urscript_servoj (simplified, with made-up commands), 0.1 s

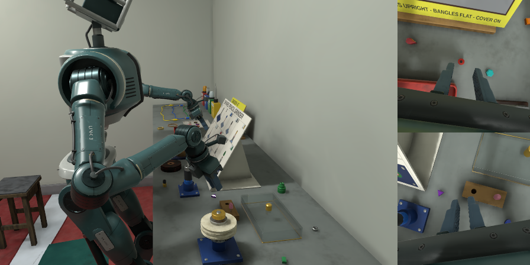R joints 6 51 -24 127 -136 74 11, 398 -222 884, 40 25 -88, 53 -85 1, 17. L joints -14 69 6 87 -105 51 -9, 437 556 866, 49 -3 -87, -4 -100 1, 36. Torso joints 441. Base. Camera 294 -1113 1320, 6 96 -28, 100 -7 -3
right: servoj([0.1062, 0.8942, -0.4150, 2.2230, -2.3661, 1.3002, 0.1981])
right: rq_move(217)
left: servoj([-0.2434, 1.2020, 0.0992, 1.5222, -1.8406, 0.8952, -0.1539])
left: rq_move(172)
set_torso([0.441])
set_base([0.000, 0.000, 0.0000])

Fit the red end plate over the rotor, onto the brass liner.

left: servoj([-0.1593, 1.1764, 0.0200, 1.4785, -1.8890, 0.8871, -0.1240])
